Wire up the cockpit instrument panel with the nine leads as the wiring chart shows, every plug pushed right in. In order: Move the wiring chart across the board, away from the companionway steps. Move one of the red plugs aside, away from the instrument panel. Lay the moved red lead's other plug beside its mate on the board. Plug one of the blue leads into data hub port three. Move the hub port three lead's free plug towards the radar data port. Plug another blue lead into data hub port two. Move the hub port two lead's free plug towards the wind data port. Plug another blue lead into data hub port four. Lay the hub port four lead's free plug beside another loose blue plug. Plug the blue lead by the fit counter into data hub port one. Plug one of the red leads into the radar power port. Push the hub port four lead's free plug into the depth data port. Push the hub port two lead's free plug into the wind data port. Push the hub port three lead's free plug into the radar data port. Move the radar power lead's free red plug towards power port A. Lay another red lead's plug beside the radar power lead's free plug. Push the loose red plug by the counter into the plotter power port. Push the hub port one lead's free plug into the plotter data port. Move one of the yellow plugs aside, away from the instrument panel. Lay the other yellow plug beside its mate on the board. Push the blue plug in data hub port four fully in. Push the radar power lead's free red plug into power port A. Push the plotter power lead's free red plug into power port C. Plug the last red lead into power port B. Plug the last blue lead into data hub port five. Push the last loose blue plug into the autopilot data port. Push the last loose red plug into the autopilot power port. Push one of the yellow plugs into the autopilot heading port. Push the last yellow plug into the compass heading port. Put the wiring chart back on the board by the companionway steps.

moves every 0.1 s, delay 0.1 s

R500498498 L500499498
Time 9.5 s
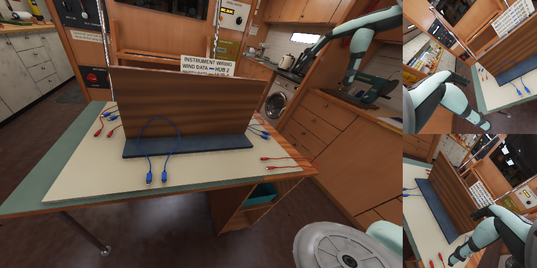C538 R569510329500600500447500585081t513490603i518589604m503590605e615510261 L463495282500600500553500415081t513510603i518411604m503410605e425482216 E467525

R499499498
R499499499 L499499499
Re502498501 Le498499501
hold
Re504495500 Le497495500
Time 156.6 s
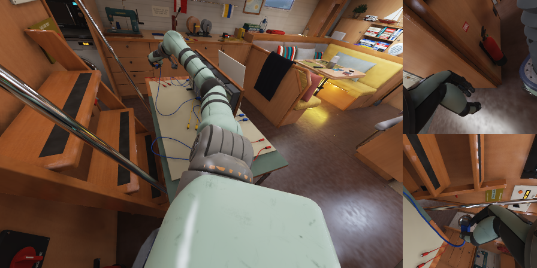C546 R449574441493574567400500490002t515530604i515551605m505537553e518560362 L457718153500600501590500457023t512478604i518443605m504443605e510610128 E425544

R496517482500525500500
R496519482499527500500
R498518482499527501500e493509500
R500517482500528501500
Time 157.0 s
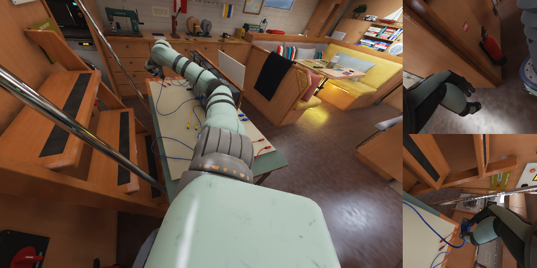C546 R448582434518574564404501527002t515530604i515551605m505537553e523560362 L457718153500600501590500457023t512478604i518443605m504443605e510611128 E425544

R505515481500528500500
R510512479500528500500
R514511478500528500500
R516512478500528500500
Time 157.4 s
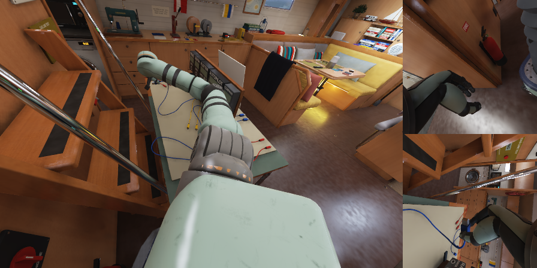C546 R451589426543574552423500564002t515530604i514551605m505537553e518566362 L457718153500600501590500457023t512478604i518443605m504443605e511610128 E425544

R517512478499529500500
R517511478499529500500
R517511478499529499500t500516494
R517512478499529499500
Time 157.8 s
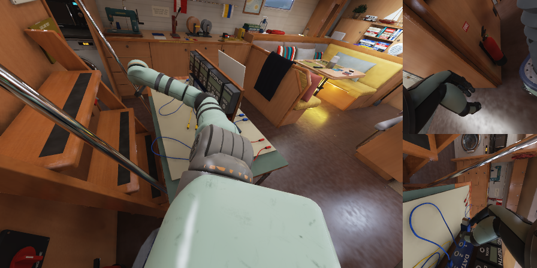C546 R458594417558575533452499588002t516530604i514551605m505537553e512574360 L457718153500600501590500457023t512478604i518443605m504443605e511610128 E425544

R517511479500528500500e470543478
R517510480500528500500e453557460
R518513479499529499500e444550452
R518517477498529498500e451530457
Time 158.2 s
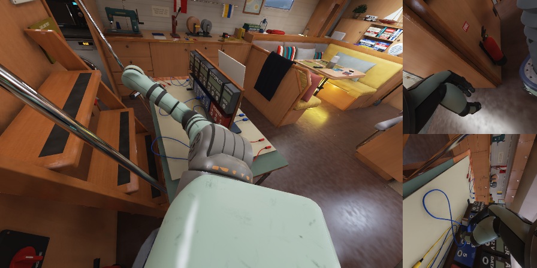C546 R466599407565576503498498600002t514530604i514551605m505537553e498593349 L457717153500600501590500457023t512478604i518443605m504443605e511610128 E425544

R516519478498528497500e461514467
R514520481498528498500e466505475
R511521483499528499500e469498480
R509522484499527499500e471493484
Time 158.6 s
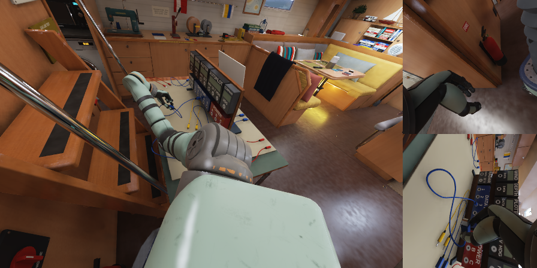C546 R473606398562575477535500594002t514530604i514551605m505537553e481601334 L458718153500600501590500457023t512478604i518443605m504443605e511610128 E425544

R508523485499527499500e473488488
R509523485499527499500e476485492
R508522486499523500500e481485496
R506520489499518500500e487488499
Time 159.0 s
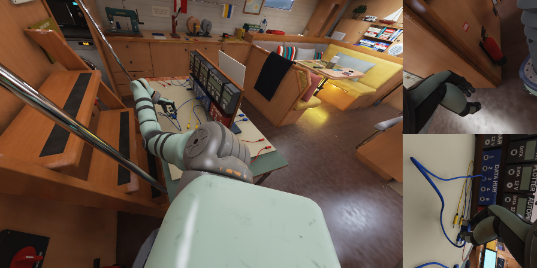C546 R477617390545575451575499566002t514530604i514551605m505537553e469597329 L458718153500600501590500457023t512478604i518443605m504443605e511610128 E425544

R503518492499512501500e492492501
R502517495500506501500e496497501
R501515498500502500500e499499500
R500514499
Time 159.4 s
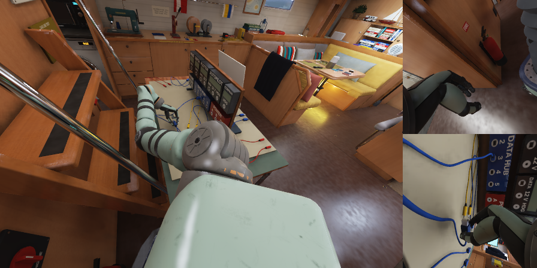C546 R479626386533574442587500550002t514530604i514551605m505537553e465593329 L458717153500600501590500457023t512478604i518443605m504443605e511610128 E425544

R500513499
R501512500500500501500
R501509500
R501504500
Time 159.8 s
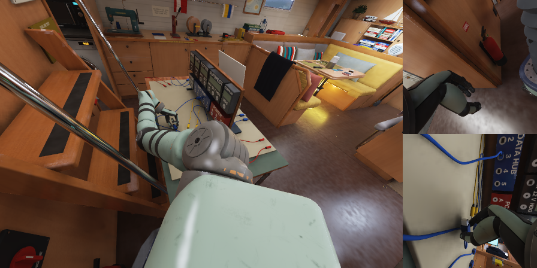C546 R478632386533574442587500550002t514530604i514551605m505537553e466594329 L458717153500600501590500457023t512478604i518443605m504443605e511610128 E425544

R501501499
R501500499t504516494
hold
hold
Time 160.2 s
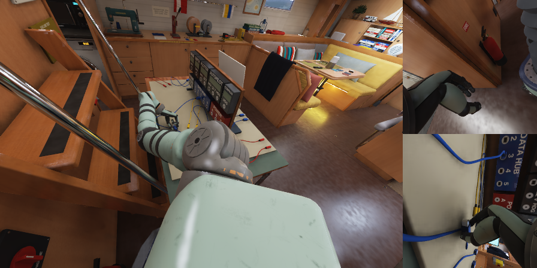C546 R478633386533574442587500550001t513530604i514551605m505537553e467594330 L458718153500600501590500457023t512478604i518443605m504443605e511610128 E425544

Rt503512496i501488496
Rt501504499i500496499
Rt500499500i500501500
Rt500499500i500502500
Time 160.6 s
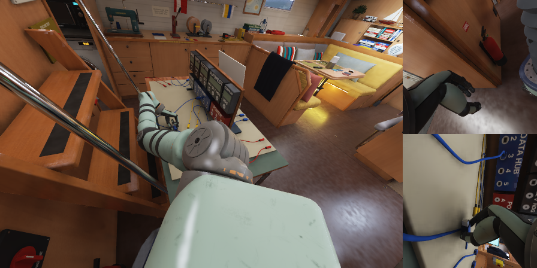C546 R478633386533574442587500550002t514529604i514551605m505537553e467594330 L458718153500600501590500457023t512478604i518443605m504443605e511610128 E425544

Rt500499500i500502500
Rt500498500i500502500
Rt500493500i500505500m500500501
Rt500493500i500506500m500499505
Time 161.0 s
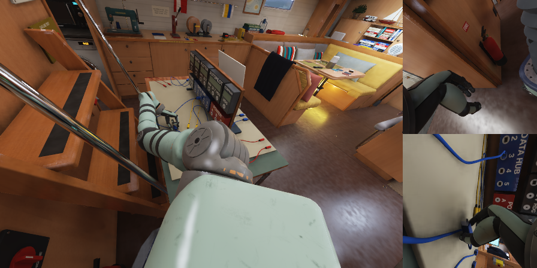C546 R478634386533574442587500550006t513528605i514554605m505537553e467594329 L458717153500600501590500457023t512478604i518443605m504443605e511610128 E425544

Ri499503500m500499506
Ri499501500m500499506
R501497500m500500505
R501490500m500500502
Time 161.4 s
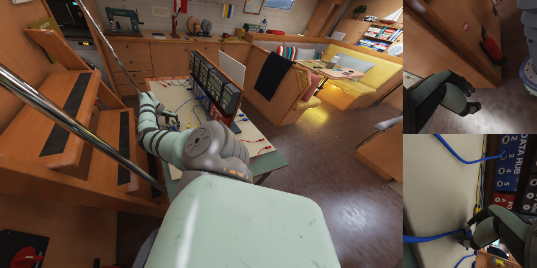C546 R478634386533574442587500550014t513521605i513558605m505536559e467594329 L458717153500600501590500457023t512478604i518443605m504443605e511610128 E425544

R501481499m500500502
R501471499
R500464499e487486497
R500468499e486485498
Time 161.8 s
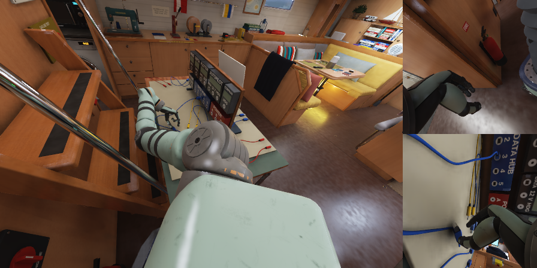C546 R479628386533574442587500550014t513521605i513559605m505536562e465593328 L458717153500600501590500457023t512478604i518443605m504443605e511610128 E425544

R501477499
R501487499m500501500
hold
hold
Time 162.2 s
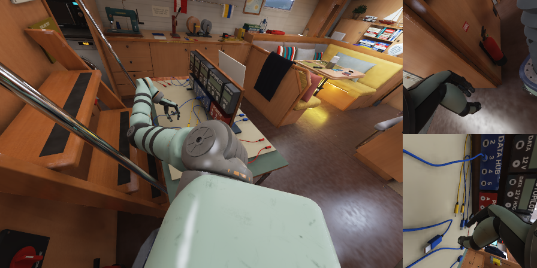C546 R479616386533575442587500550014t513521605i513559605m505536562e461588328 L458717153500600501590500457023t512478604i518443605m504443605e511610128 E425544

hold
hold
hold
R501499500
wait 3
Re503503502
Re507506503
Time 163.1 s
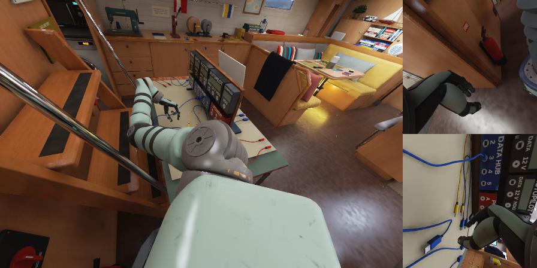C546 R479616386533574442587500550014t513521605i513559605m505537562e461588328 L458717153500600501590500457023t512478604i518443605m504443605e511610128 E425544

hold
Re505504503
hold
hold
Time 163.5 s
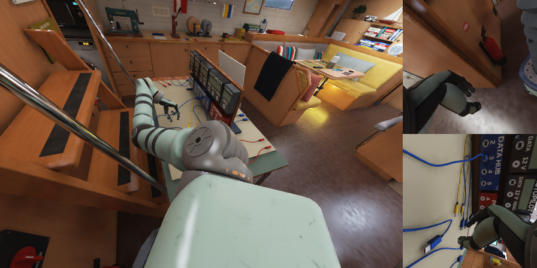C546 R478616386533574442587500550014t513521605i513559605m505537562e463591329 L458718153500600501590500457023t512478604i518443605m504443605e511610128 E425544

hold
R501496499 L500497500
R501490499e496485498 L499491500e500493500
R501482500e495470497 L499483500e500485500
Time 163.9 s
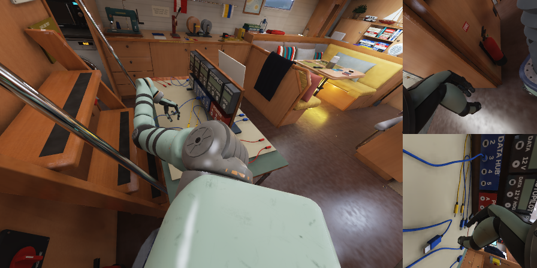C546 R479616386533574442587500550014t513521605i513559605m505537562e463591329 L457717153500600501590500457023t512478604i518443605m504443605e511610128 E425544

R502476500e496463498 L500477499500500501500e501479499
R502472499e496464498 L501473499e504477496
R501475499e499468498 L501476500e503479497
R500479499e501471499 L500479500e501481499
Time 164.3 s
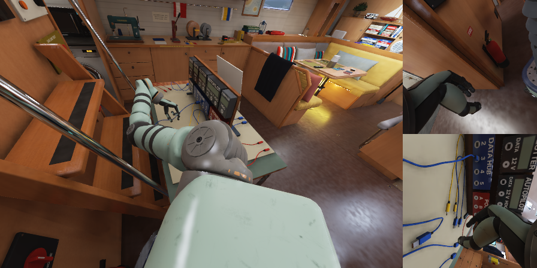C546 R475615387533574442587500550014t513521605i513559605m505537562e457585329 L453716154499600501591501458023t512478604i518443605m504443605e509610128 E425544

R500481500e502472500 L500480500e500481500
R500479500e502472500 L501479500e501480499
R500479499e502472500 L501479500e501480499
R501480499e502473500 L502480499e500481500
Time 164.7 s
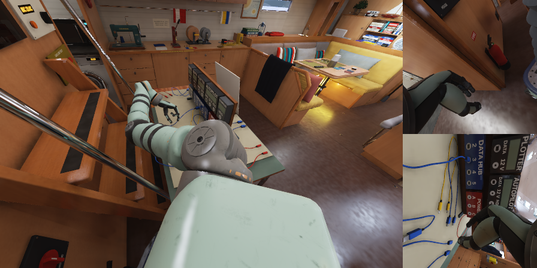C545 R471615388533574442587500550014t513521605i513559605m505537562e454581330 L449717155499600500590501457023t512478604i518443605m504443605e506611128 E425544

R501485499e504475501 L502485499500500499500e497483502
R501492500e503483501 L501492499e496490503
L501497500
hold
